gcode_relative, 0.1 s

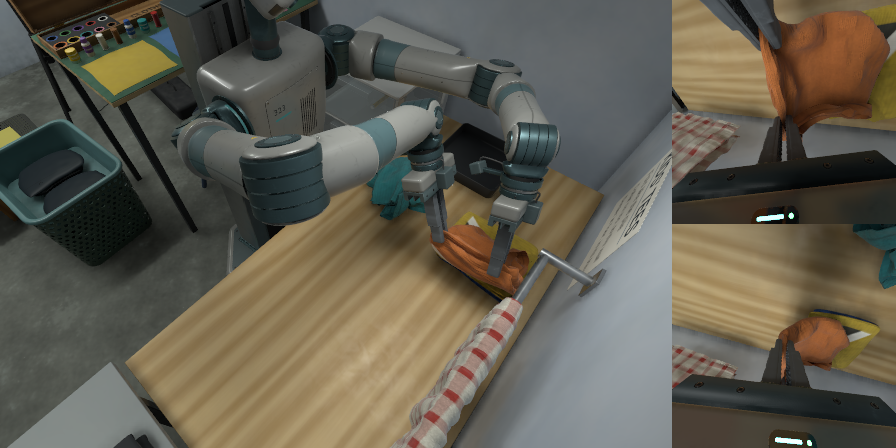R 588 -51 941, 49 -16 -86, 6 99 -16, 8. L 718 -56 943, 25 -38 -89, 6 93 -37, 8. Base. Camera 683 -536 1608, -36 45 -82, 78 62 0

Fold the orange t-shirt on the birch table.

T1 G91 G1 X-0.1 Y5.4 Z-3.8 A0.0 B0.0 C0.0 S8.2
T2 G91 G1 X0.6 Y5.3 Z-4.1 A-0.3 B0.3 C-0.3 S5.8
